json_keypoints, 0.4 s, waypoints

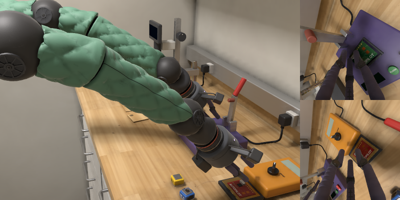R 778 -219 66, 69 4 -72, -36 -85 -39, 30. L 834 34 70, 66 2 -75, -38 -85 -37, 20. Camera 357 -754 539, 29 87 -41, 95 -32 0
{"right": {"points": [695.6, -223.4, 152.9, 787.3, -197.3, 75.7, 769.0, -239.8, 56.1]}, "left": {"points": [754.5, 31.4, 159.8, 826.7, 17.6, 62.9, 841.8, 51.1, 77.5]}}

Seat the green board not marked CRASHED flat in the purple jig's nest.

{"right": {"points": [650.3, -257.9, 196.7, 746.7, -219.8, 124.8, 718.4, -285.9, 94.3]}, "left": {"points": [752.9, 30.0, 149.0, 822.4, 10.7, 49.3, 843.3, 56.8, 69.9]}}
